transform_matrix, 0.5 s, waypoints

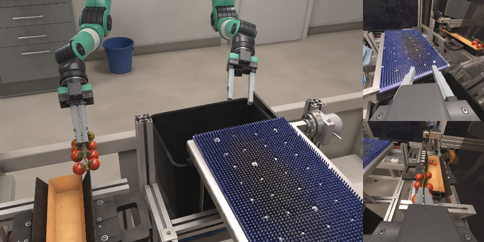R 621 -379 47, 85 -2 -53, -1 -100 1, 3. L 579 46 64, 81 -38 -44, -35 -92 16, 45. Base. Camera 1360 -370 566, -79 25 -55, 30 95 1
right matrix: 0.529 -0.014 0.848 0.621 0.003 -1.000 -0.018 -0.379 0.849 0.013 -0.529 0.047; gripper: 0.003
left matrix: 0.469 -0.351 0.810 0.579 -0.029 -0.923 -0.383 0.046 0.883 0.156 -0.443 0.064; gripper: 0.045
base: 0.000 0.000 0.000

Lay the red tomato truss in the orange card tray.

right matrix: 0.528 -0.014 0.849 0.621 0.004 -1.000 -0.018 -0.379 0.849 0.013 -0.528 0.047; gripper: 0.000
left matrix: 0.468 -0.351 0.811 0.580 -0.029 -0.923 -0.383 0.046 0.883 0.156 -0.443 0.064
base: 0.114 -0.046 0.000
